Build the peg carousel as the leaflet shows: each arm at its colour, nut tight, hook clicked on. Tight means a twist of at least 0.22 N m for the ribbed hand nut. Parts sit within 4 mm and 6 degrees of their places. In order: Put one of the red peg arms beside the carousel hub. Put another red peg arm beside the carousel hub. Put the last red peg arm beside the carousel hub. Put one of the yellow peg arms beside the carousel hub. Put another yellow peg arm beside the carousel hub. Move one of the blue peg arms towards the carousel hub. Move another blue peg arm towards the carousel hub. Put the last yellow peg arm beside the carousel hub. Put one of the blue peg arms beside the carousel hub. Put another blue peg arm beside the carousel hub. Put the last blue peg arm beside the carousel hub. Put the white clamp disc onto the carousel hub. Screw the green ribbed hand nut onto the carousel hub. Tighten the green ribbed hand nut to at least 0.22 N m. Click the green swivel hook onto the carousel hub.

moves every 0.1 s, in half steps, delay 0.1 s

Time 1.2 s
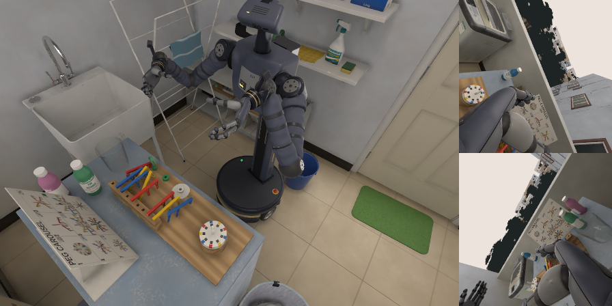C549 R427657485561491421424522439096t515488623i521606624m504606625r487607622l472604602e447718581 L490629400401496485487467593096t515512623i521394624m504394625r487393622l472396602e565689399

hold
R500496500 L500496500
R500488500e500488500 L500488500e500488500
R500476500e502474501 L500476500e502476501
R502464501e502462501 L502462501e502464501
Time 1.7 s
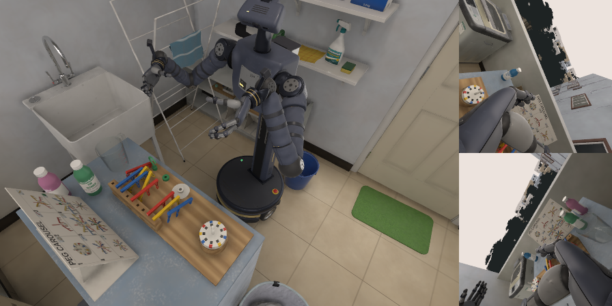C549 R427655485561491421424522439096t515488623i521606624m504606625r487607622l472604602e447717581 L490627400401496485487466593096t515512623i521394624m504394625r487393622l472396602e565687399

R502454501e498456499 L501454502e498454499
R502446501e492450498 L499446502e492448498
R500450500e494454498 L500450500e494452498
R498458499e498458499 L500458500e498458499
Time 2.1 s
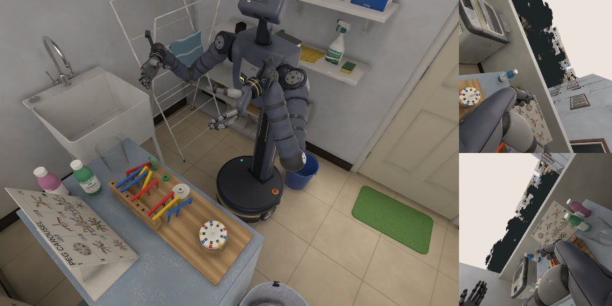C549 R428645485561491421424522439096t515488623i521606624m504606625r487607622l472604602e446708581 L491616400401496485488467593096t515512623i521394624m504394625r487393622l472396602e564678398

R500460500e500460500 L500460500e500460500
R502458501e500458500 L500458500e500458500
R502456501e500458500 L500458500e500458500
R499460502e502460501 L500460500e502460501
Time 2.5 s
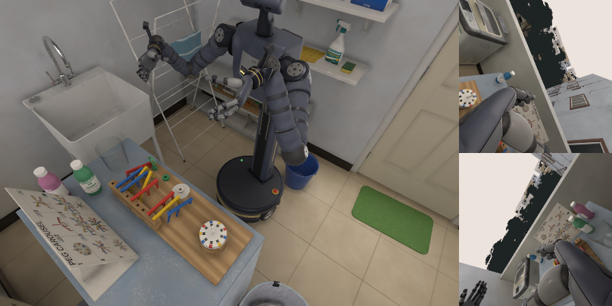C549 R428636485561491421424522439096t515488623i521606624m504606625r487607622l472604602e446699581 L490608400401496485487467593096t515512623i521394624m504394625r487393622l472396602e564669398

R500462500e502460501 L500460500e502462501
R500458500e500458500 L500458500e500458500
R500458500e500458500 L502458501e500458500
R500458500e500458500 L502460501e502460501
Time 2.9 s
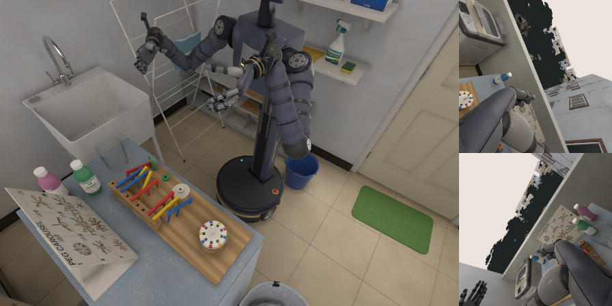C549 R428627485561491421424522439096t515488623i521606624m504606625r487607622l472604602e446690581 L490599400401496485487467593096t515512623i521394624m504394625r487393622l472396602e564660398

R500458500e500458500 L500458500e502460501
R500458500e500458500 L500458500e500458500
R500462500e502460501 L500462500e502462501
R500470500e508466502 L500470500e508468502
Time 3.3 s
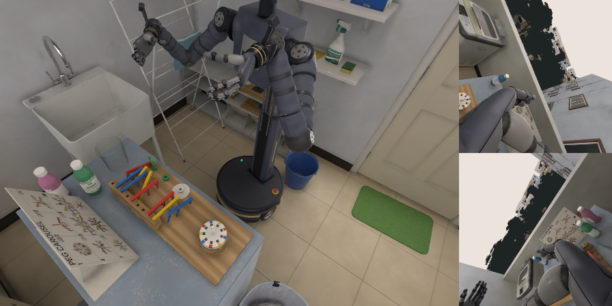C549 R427618485561491421424522439096t515488623i521606624m504606625r487607622l472604602e446681581 L491590400401496485487467593096t515512623i521394624m504394625r487393622l472396602e564651398

R500482500e508476502 L500480500e508480502
Re504492501
R500498500
hold
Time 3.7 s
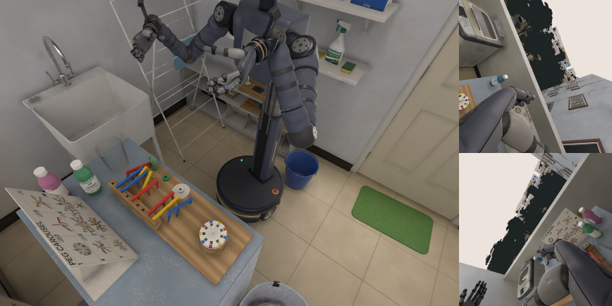C549 R428615485561491421424522439096t515488623i521606624m504606625r487607622l472604602e447676582 L491587400401496485487467593096t515512623i521394624m504394625r487393622l472396602e565646399

hold
hold
B500500501
B499500507
B498500516
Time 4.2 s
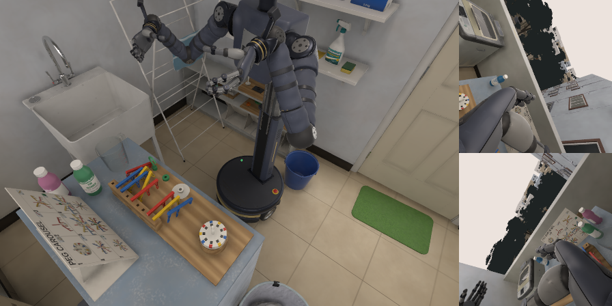C549 R427615484561491421424522439096t515488623i521606624m504606625r487607622l472604602e447676581 L491587400401496485487467593096t515512623i521394624m504394625r487393622l472396602e566646399

B496500527
L505500497 B495500537
R505498497 B494500546
L506500500 B492500554
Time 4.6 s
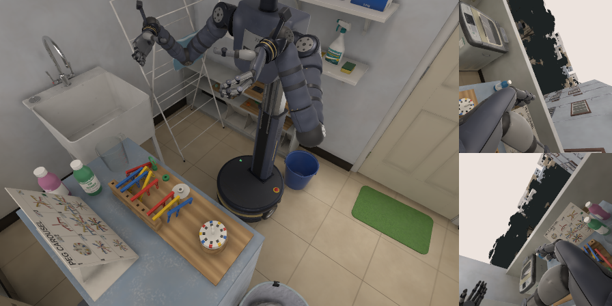C549 R432615477566491426429522434096t515488623i521606624m504606625r487607622l472604602e445676575 L501587397402496478481467592096t515512623i521394624m504394625r487393622l472396602e575646401

B491500561
B490499568
R502500501 L504498501 B490499574
B489499577
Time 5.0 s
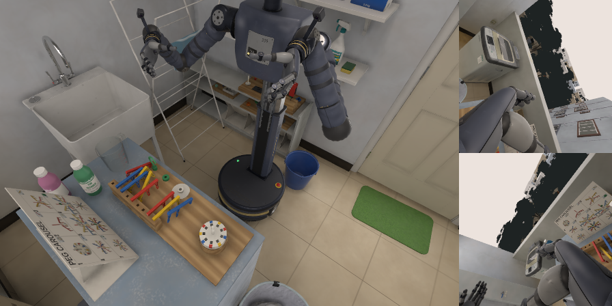C549 R446615459578491439441522422096t515488623i521606624m504606625r487607622l472604602e441676558 L528587393408496461465467587096t515512623i521394624m504394625r487393622l472396602e601646410

B489499579
R502498501 B489499581
B489499582
B488499580
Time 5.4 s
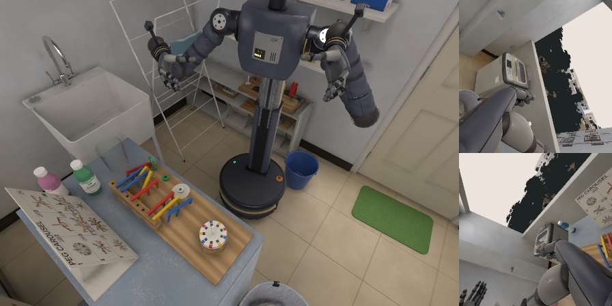C549 R473615437592491462464522409096t515488623i521606624m504606625r487607622l472604602e442676528 L570587396421496438443466575096t515512623i521394624m504394625r487393622l472396602e638646435

B488499577
B489499574
B491499569
B492499562
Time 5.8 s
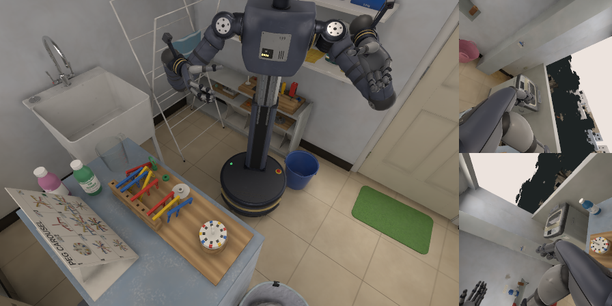C549 R496615427598491481483522404096t515488623i521606624m504606625r487607622l472604602e446676513 L599587406436496424429466562096t515512623i521394624m504394625r487393622l472396602e656646454

L496500499 B492499555
R496502499 B493500547
L496498501 B495500538
B496500529
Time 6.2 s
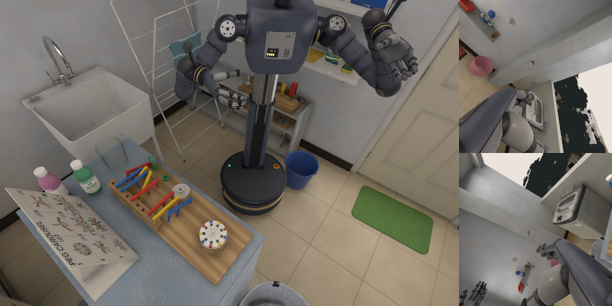C549 R518615421600491499501522403096t515488623i521606624m504606625r487607622l472604602e454676495 L624587419451496413419466548096t515512623i521394624m504394625r487393622l472396602e671646479

R496500499 B497500519
R496500499 L497500497 B499500509
R496500501 L497500497 B504500500
B513500493
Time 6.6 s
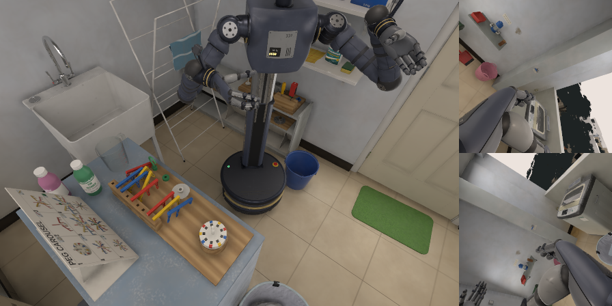C549 R524615421600491504506522403096t515488623i521606624m504606625r487607622l472604602e456676493 L629586424455496411417466544096t515512623i521394624m504394625r487393622l472396602e673646483

B525499487
B536499483
B545499480
L498504485 B553499476
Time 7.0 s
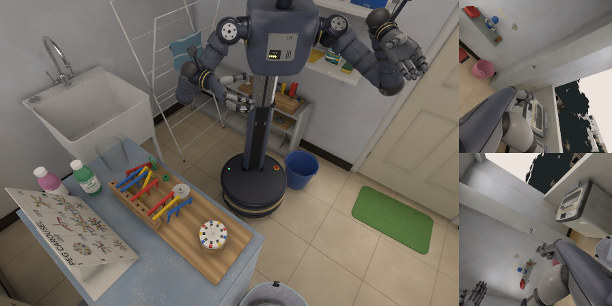C549 R520614414600491500502522402096t515488623i521606624m504606625r487607622l472604602e454676487 L625586413452496413418467547096t515512623i521394624m504394625r487393622l472396602e671646469

B560498472
R496500499 B564498469
B566498468
B567498468
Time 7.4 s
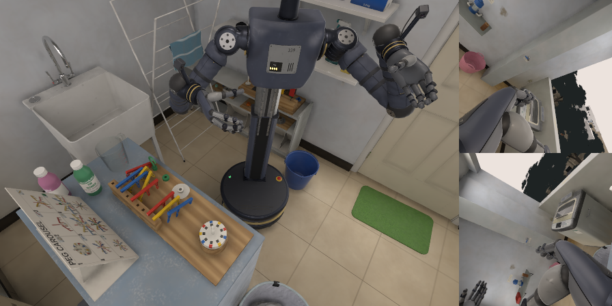C549 R510615391599491492494522403096t515488623i521606624m504606625r487607622l472604602e451676471 L615586381445496417422466553096t515512623i521394624m504394625r487393622l472396602e665646435

B566498469
B562498471
B556499473
B549499477
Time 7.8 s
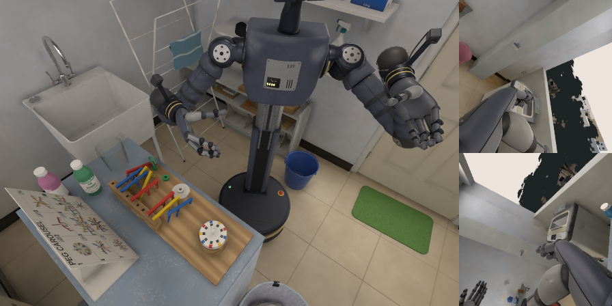C549 R496615368598491483485522404096t515488623i521606624m504606625r487607622l472604602e445676453 L599587348437497422428466560096t515512623i521394624m504394625r487393622l472396602e655646398

B540499480
B530499485
R504496507 L504498509 B519500492
hold
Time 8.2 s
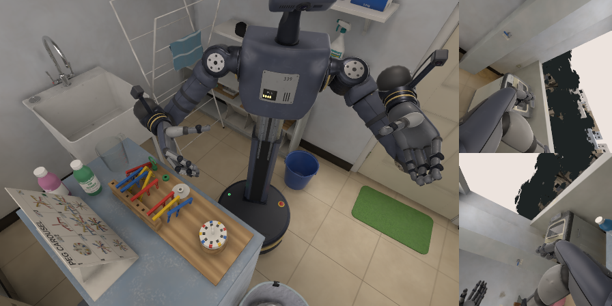C549 R485615354597491477479523405096t515488623i521606624m504606625r487607622l472604602e440676442 L588587327432497426431466565096t515512623i521394624m504394625r487393622l472396602e646646374

R506496508
hold
hold
hold
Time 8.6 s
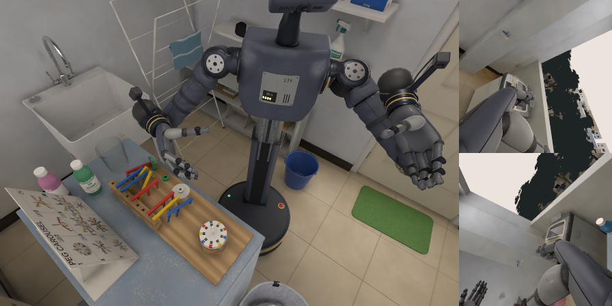C549 R486615353597491477479522405096t515488623i521606624m504606625r487607622l472604602e440676440 L588586327432496426432467565096t515512623i521394624m504394625r487393622l472396602e646646372

hold
hold
L501498502
hold
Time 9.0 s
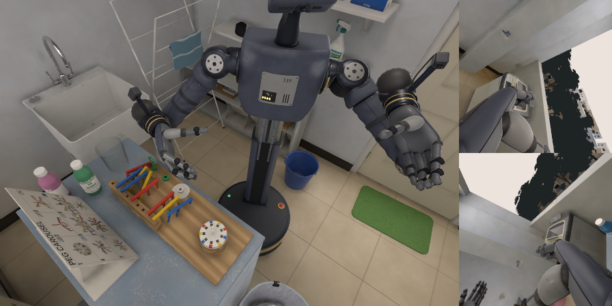C549 R485615352597491476479522405096t515488623i521606624m504606625r487607622l472604602e440676441 L587587326432497427432466565096t515512623i521394624m504394625r487393622l472396602e646646372

hold
hold
Rr500499500
Ri501500500m501500500r500480501l501492504
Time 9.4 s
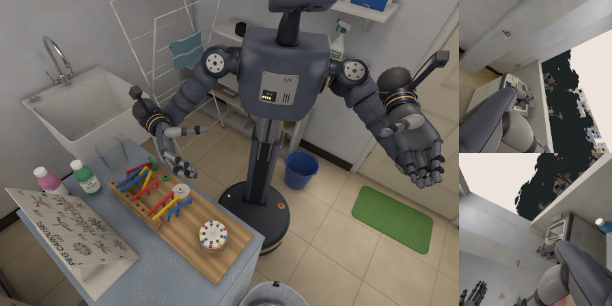C549 R485615353597491476479522405096t515488623i521606624m504606625r487607622l472604602e440676441 L587586327432496427432467565096t515512623i521394624m504394625r487393622l472396602e646646372

Ri502500500m502500500r501448487l503463506
Ri502500500r502438457l507439486
Rr502460448l506448460
Rr502488462l504475456
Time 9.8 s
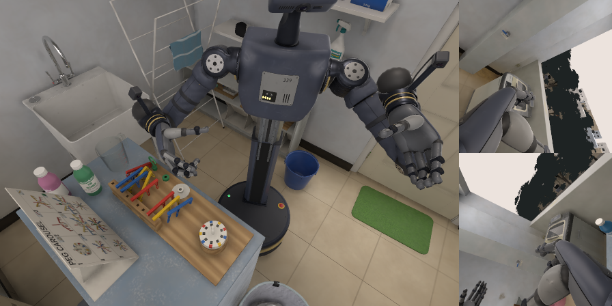C549 R485615353597491476479522405096t515488623i523605624m506606625r489552605l475563607e440676441 L587586326432496427432467565096t515512623i521394624m504394625r487393622l472396602e646646372

Rr501499488l500497472
Rr500500498l500500492
R498502501499500502500t500504501i500493501m500496500r500500497l500501496
R490514505496496507500t500512501i500485501m500488500
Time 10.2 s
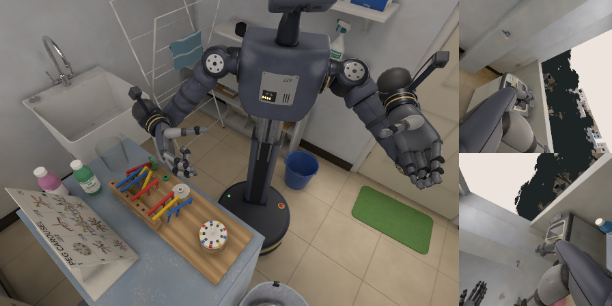C549 R485615353597491476479522405096t515488623i523605624m506606625r490540569l479538562e440676441 L587586326432496427432467565096t515512623i521394624m504394625r487393622l472396602e646646372

R483524510494494513500i501486501m500488500
R486518506495496511500t500513500i501489500m500488500
R493506502t500512500i500489500m500488500
Rt500513500i500489500m500488500
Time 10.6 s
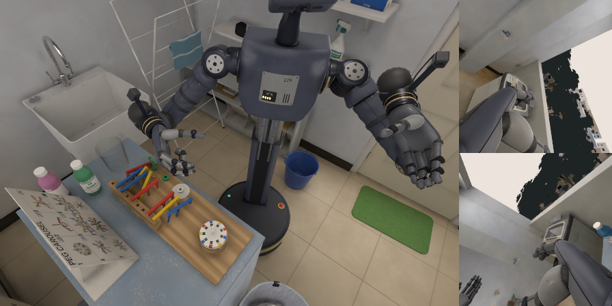C549 R483619354598497479480518404075t515501624i524589626m506593625r490540566l478539560e439676443 L587586327432496427432467565096t515512623i521394624m504394625r487393622l472396602e646646372

Rt500513500i500489500m501488500
Rt500511500i500488500m501488500
Rt500510500i500487500m500488500
Rt500509500i500494500m500488500
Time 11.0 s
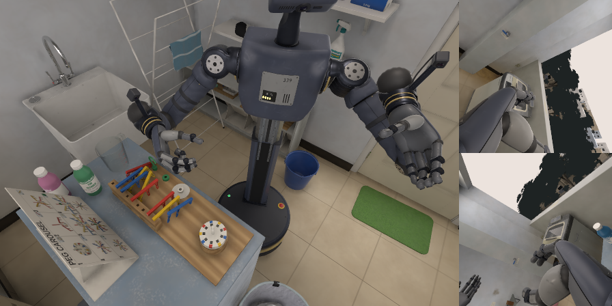C549 R483619354598497479480518404044t515517624i524574626m507577625r490540566l478539560e439676443 L587586326432496427432466565096t515512623i521394624m504394625r487393622l472396602e646646372

Rt500509500i500494500m500495500
R500498500501498498500t500503500m500495500
R503496503501496496500t500504500
R507494504500496492500t500503499i500497499m500497499e501502502
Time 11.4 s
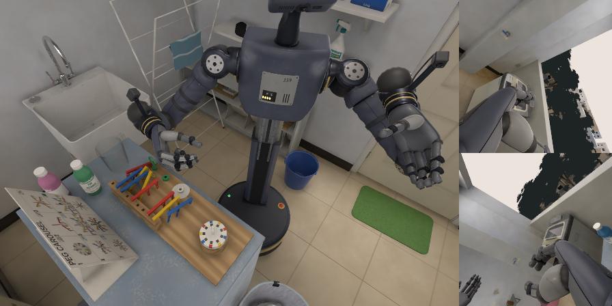C549 R482618354598496480481518403024t515527624i524564626m506566626r490540566l478539560e439676443 L587586327432496427432467565096t515512623i521394624m504394625r487393622l472396602e646646372

R509490507500494485500t501511497i499494498m500494498r500501498l501500498e503504505
R508486509500492479500t500501500i500501500m499500500r500501500l501500500e505506505
R507482510501490473500m500501501r500500501e507508506
R507478512501488469500m500503501l500500501e508508509
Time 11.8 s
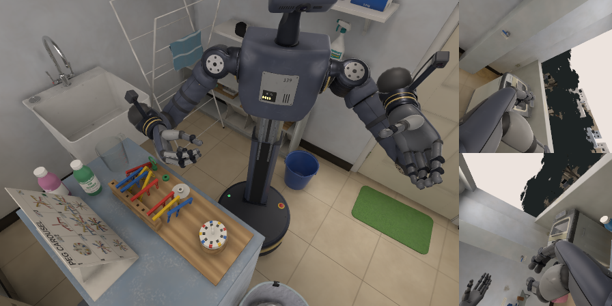C549 R484616356598487484487520403013t516533623i523561625m506562624r490541565l479539559e440677444 L587586327432496427432467565096t515512623i521394624m504394625r487393622l472396602e646646372

R504474514502486463500e510510509
R500472515504486457500e512512510
R494468513505486454500e511512512
R484468512507484448500e513512512
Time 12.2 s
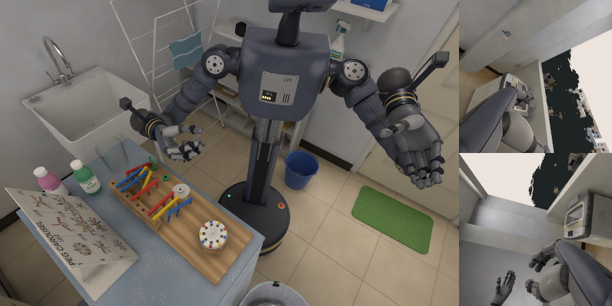C549 R485610359592461493502523403020t515529624i524564626m506565625r490540566l479539560e442679446 L587586326432496427432467565096t515512623i521394624m504394625r487393622l472396602e646646372

R474470509508484442500e515514515
R465472505511484439500e515516515
R454478499515484434500e516516515
R443486494518484430500e518516518
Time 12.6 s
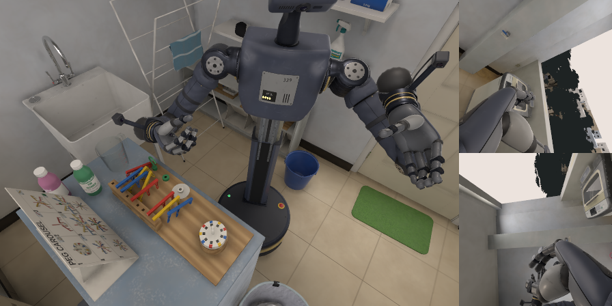C549 R477601361564423499526523406020t515529624i524564626m506565625r490540566l479539560e445682449 L587586327432496427432467565096t515512623i521394624m504394625r487393622l472396602e646646372

R433498487523484427500e519516520
R425512478526484424500e521516521
R421530471529486421500e523516523
R421550465534484418500e523516523
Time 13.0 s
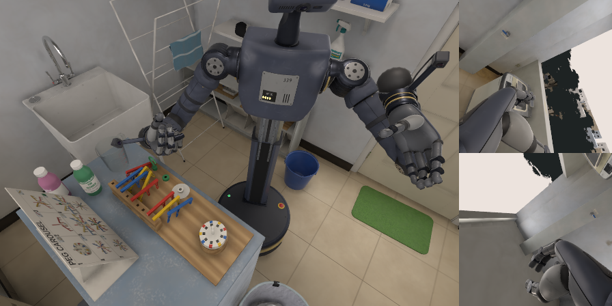C549 R463600358522403490546520413020t515529624i524564626m506565625r490540566l479539560e448684453 L587586326432496427432467565096t515512623i521394624m504394625r487393622l472396602e646646372

R424572461536484417500e522516525
R431592459538482417500e522516525
R441612458542482418500e524514526
R456628458545480417500e524512526
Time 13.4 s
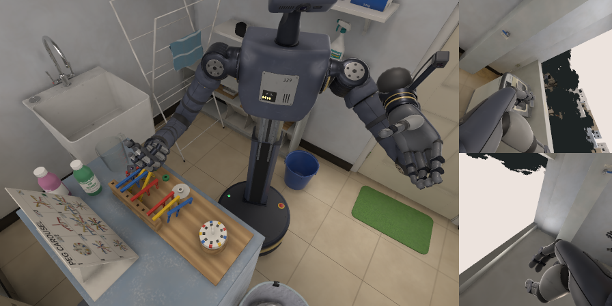C549 R444615349467413464565507424020t515529624i524564626m506565625r490540566l479539560e452688458 L587586327432496427432467565096t515512623i521394624m504394625r487393622l472396602e646646372

R475640464545478417500e524512526
R491652473548478420500e521510527
R505660483552478421500
R514662496554478422500e519506528
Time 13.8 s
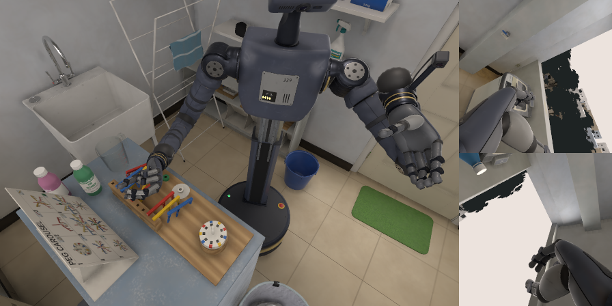C549 R436647340435462434574488434020t515529624i524564626m506565625r490540566l479539560e457690464 L587586326432496427432467565096t515512623i521394624m504394625r487393622l472396602e646646372

R514662510556480427500e513504527
R506652529560482436500e505500526
R491628545558484450500e498496522
R474598555554488464500e491492518
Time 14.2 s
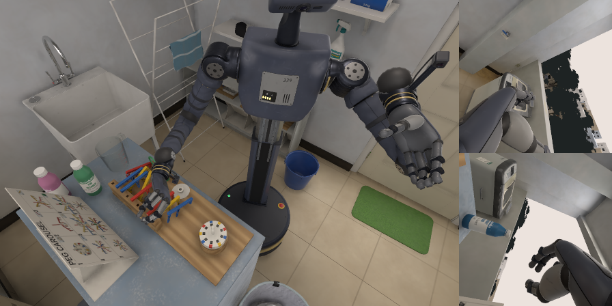C549 R439688343446534423573475437020t515529624i524564626m506565625r490540566l479539560e459690471 L587586326432496427432466565096t515512623i521394624m504394625r487393622l472396602e646646372

R459578563549490475500e484490514
R450558567545492482500e480488511
R445542569541494487500e479488508
R444528571536494490500e479486507
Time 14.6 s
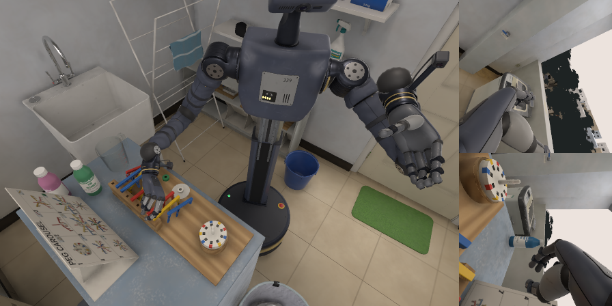C549 R432703355459565436574482435020t515529624i524564626m506565625r490540566l479539560e457689473 L587586327432496427432467565096t515512623i521394624m504394625r487393622l472396602e646646372

R447518570532494490500e479486507
R451510569529496492500e480488505
R457504565527496493500e482488505
R464500560523496492500e482488503
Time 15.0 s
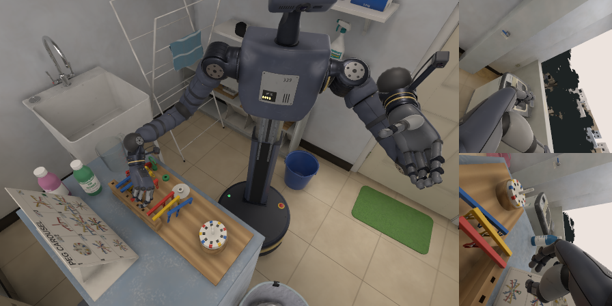C549 R421709371467581451576492435020t515529624i524564626m506565625r490540566l479539560e453686475 L587586327432496427432467565096t515512623i521394624m504394625r487393622l472396602e646646372

R470496554519496493500e484490504
R474496549516496494500e486492504
R480494542514496494500e487492502
R484494535512498495500e489492501
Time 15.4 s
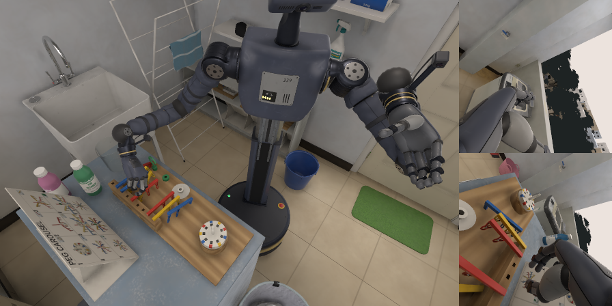C549 R415708383473589463578497437020t515529624i524564626m506565625r490540566l479539560e450684476 L587586327432496427432467565096t515512623i521394624m504394625r487393622l472396602e646646372

R488494528509498496500e494494500
R493496519507498498500e496496501
R495498511
R498500506502500499500
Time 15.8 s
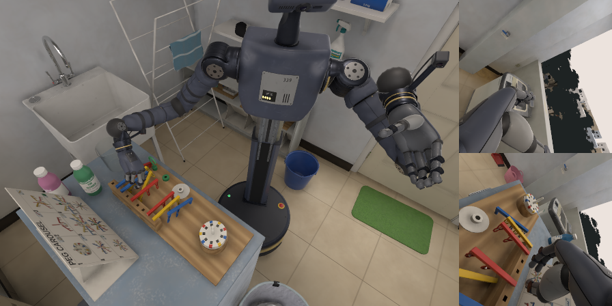C549 R412707390476592468579499438020t515529624i524564626m506565625r490540566l479539560e448682477 L587586327432496427432467565096t515512623i521394624m504394625r487393622l472396602e646646372

hold
hold
R501514498504502501500
R502532499506502502500
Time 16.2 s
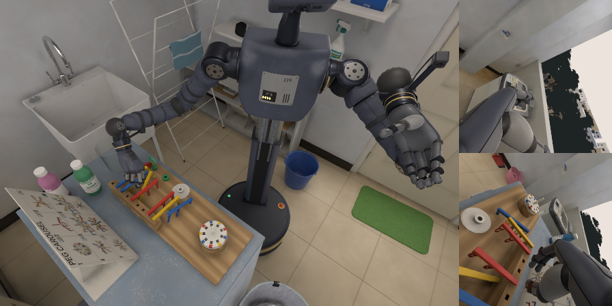C549 R412708390477592470579499438020t515529624i524564626m506565625r490540566l479539560e448682477 L587586327432496427432467565096t515512623i521394624m504394625r487393622l472396602e646646372

R504548499502500501500
R502556501498500501500
R501546502496500501500
R501532502496500499500
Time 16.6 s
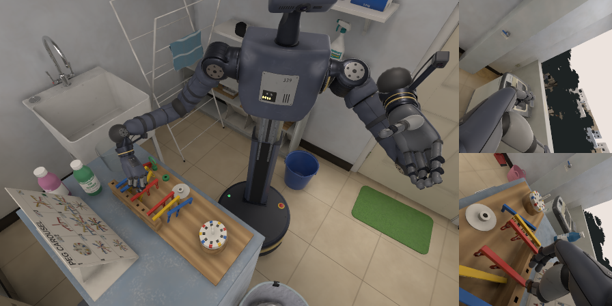C549 R413717390476593471578501438020t515529624i524564626m506565625r490540566l479539560e450684477 L587586326432496427432467565096t515512623i521394624m504394625r487393622l472396602e646646372

R500526500
R500528500
R500528500
R502526501
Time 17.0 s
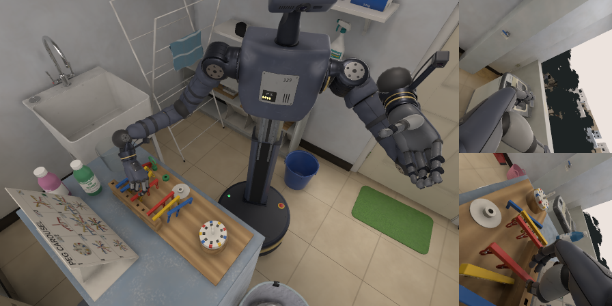C549 R413723390477592469578499438020t515529624i524564626m506565625r490540566l479539560e452685477 L587586327432496427432467565096t515512623i521394624m504394625r487393622l472396602e646646372

R502520501
R500516500
R500510500
hold
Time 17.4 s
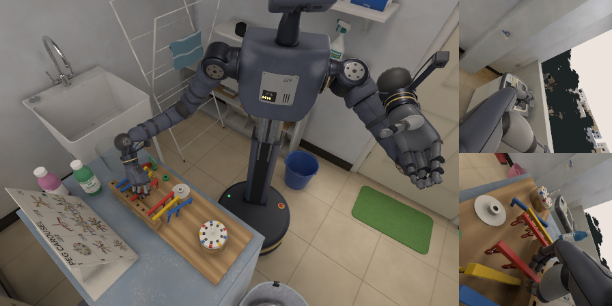C549 R413728391477592469578499438020t515529624i524564626m506565625r490540566l479539560e453686477 L587586327432496427432467565096t515512623i521394624m504394625r487393622l472396602e646646372

hold
hold
R498498501500498500500t500505500i500495500m500495500
R497498503502498501500
Ri500494500m500495500
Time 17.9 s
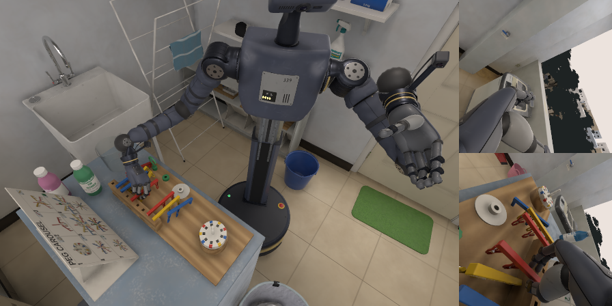C549 R413729391477592469579499438018t515530624i524563626m506564625r490540566l479539560e453686477 L587586327432496427432467565096t515512623i521394624m504394625r487393622l472396602e646646372

Rt500504500i500494500m500495500
R500500500501500498500t500504500i500494500m500495500
R500498500t500503499i499497499m500498499
R500494500503500497500t501512496i498494497m500495497r500500497l500500498
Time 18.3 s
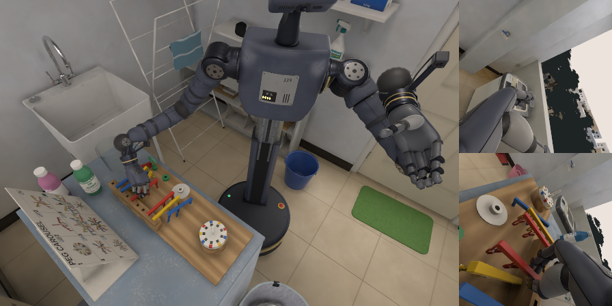C549 R413728391477593470579500439009t515534625i524557626m506558626r490540566l479539560e453686476 L587586327432496427432467565096t515512623i521394624m504394625r487393622l472396602e646646372

R498488499505500495500t502521492i498491496m499492495
R500472500t503523491i498490496m499491495r500500497l501500497
R502456499t503523491i498488495m499490495r500500497e492496498
R512434495502502501500r500500497l501501498e494496500
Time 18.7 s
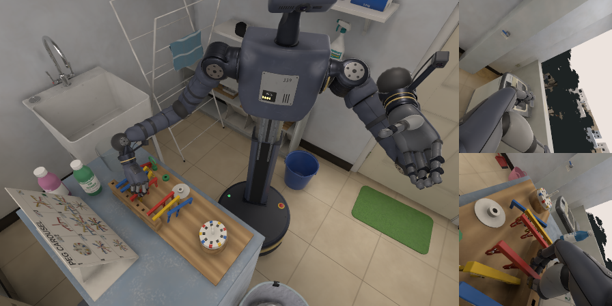C549 R412725391479594472579499439007t515535624i524557626m506557625r490540563l479539557e451685476 L587586326432496427432467565096t515512623i521394624m504394625r487393622l472396602e646646372

R528422489504504501500r500500497l500500498
R558434479504508501500i497489496r500500497l500500498
R584456468505512497500
R598472462502512494500r500501497l500501498
